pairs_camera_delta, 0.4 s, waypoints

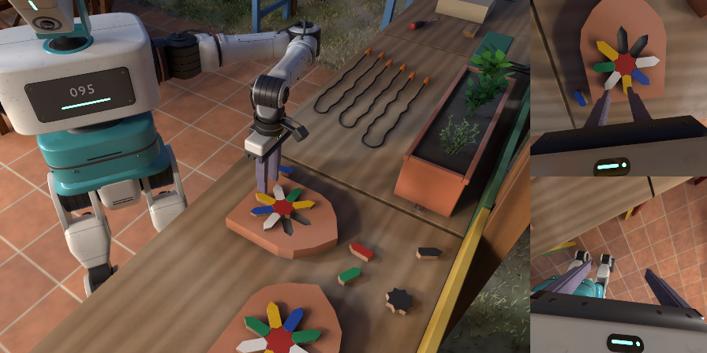R -539 -18 674, -1 72 70, -92 26 -29, 128. L 7 13 1019, -1 72 70, -54 58 -61, 40. Base. Camera 1620, 1 -72 -70

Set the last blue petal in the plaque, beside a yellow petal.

R: position x=+0 y=+0 z=+0 | L: position x=+48 y=-66 z=+73 rotation rx=+0.2 ry=-6.8 rz=-6.6 | base forward=+0 left=+0 turn_left=+0.0
